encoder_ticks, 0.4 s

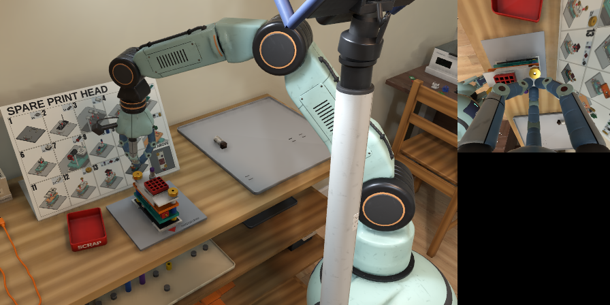R joints -33 30 78 -5 65 73, 472 301 156, 0 0 -100, 78 -62 0, 4, tips 0 -10 147, 9 5 147, -9 5 147. Torso joints 251. Base. Camera -354 725 826, 61 -54 -57, -63 -77 6
1677,2387,2930,1986,2789,2879,4,0,-10,147,9,5,147,-9,5,147,251,0,0,2048

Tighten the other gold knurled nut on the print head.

1673,2363,2973,1985,2770,2556,4,0,-11,147,9,6,147,-8,5,147,251,0,0,2048
